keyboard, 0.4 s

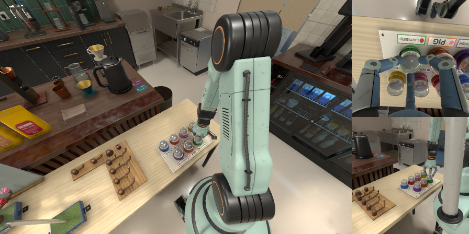R 144 687 384, 1 100 0, -98 1 -19, 41, tips 0 -27 145, 23 15 145, -26 16 145. Base. Camera 754, 0 78 62, 100 0 0

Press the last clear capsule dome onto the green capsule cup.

> d1 r7 w1 x15 thumb 0 -5 3 index 6 4 4 middle -7 4 4
